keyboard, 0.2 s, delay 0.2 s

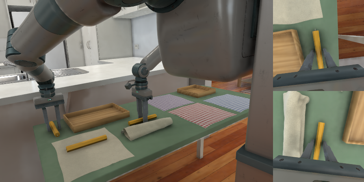R 14 395 928, 0 100 0, -52 0 85, 38. L -439 395 868, 0 100 0, -83 0 -55, 40. Base. Camera 413, -1 25 97, 100 5 0

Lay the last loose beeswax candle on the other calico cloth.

L> d1 r1
